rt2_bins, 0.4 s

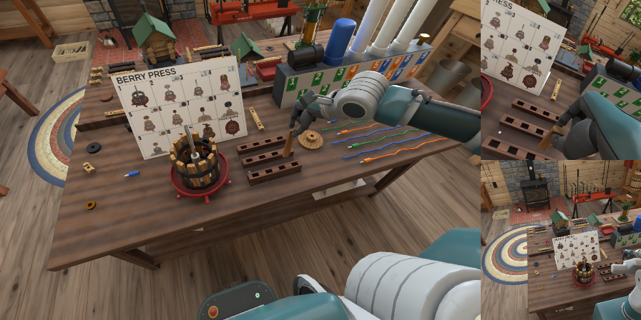R 473 -297 198, 2 24 -97, 100 -9 0, 1, tips 15 34 124, 17 57 126, 7 44 65, -10 41 58, -21 40 52. Base. Camera 120 -27 632, 56 -17 -81, -29 -96 0

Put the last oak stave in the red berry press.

0 165 187 143 128 128 88 255 128 128 128 128 128 128 128 129 126 127 129 127 128 129 127 128 128 128
